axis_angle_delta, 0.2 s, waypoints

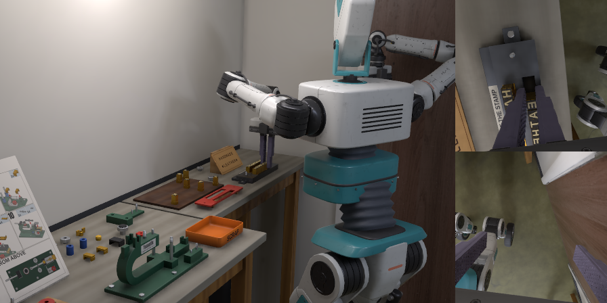R 280 -340 241, 0 0 -100, 0 -100 0, 128. L 493 -35 35, 0 0 -100, -89 -46 0, 14. Base. Camera -1238 1365 632, 79 -56 -24, -57 -82 2

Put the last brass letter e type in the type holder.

right position: 0.0 0.0 0.0
left position: 0.0 0.0 -0.1; rotation: 0.96 -0.26 0.04 0.1; gripper: 2.9
base: 0.0 0.0 0.0
